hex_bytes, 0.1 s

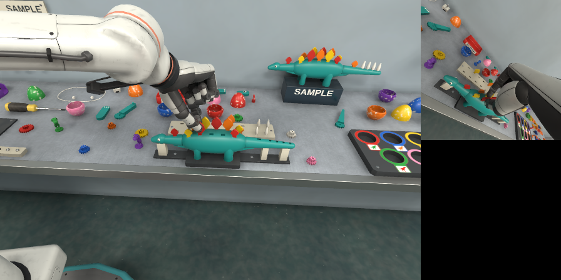R -31 358 490, 33 94 4, 14 -9 99, 0, tips 19 53 176, 23 79 177, 9 64 89, -14 61 79, -31 59 72. Base. Camera 491, 0 65 76, 100 -1 0

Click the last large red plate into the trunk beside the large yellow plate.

7E28007CA800800800FFF8008008008017F37FC800800800800800800800800800800800800
